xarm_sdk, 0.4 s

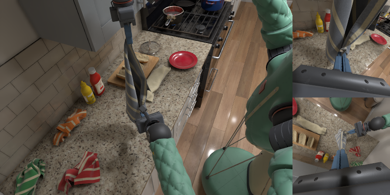R 690 166 995, -1 6 -100, -53 84 6, 2. L 644 240 663, 58 -65 -50, -76 -65 -3, 2. Base. Camera 411 681 1366, 27 -58 -76, -94 -33 -8
right.set_servo_cartesian([690.4, 165.7, 994.6, 176.7, 1.1, -147.8])
right.set_gripper_position(14)
left.set_servo_cartesian([644.5, 240.0, 662.9, -177.1, -60.1, -51.8])
left.set_gripper_position(13)
base.move(0.0, 0.0, 0.0)

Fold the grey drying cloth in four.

right.set_servo_cartesian([683.5, 154.3, 978.6, 174.5, 0.9, -162.8])
right.set_gripper_position(1)
left.set_servo_cartesian([638.3, 265.6, 684.9, -176.9, -54.2, -57.6])
left.set_gripper_position(1)
base.move(-0.1, 0.0, 0.0)
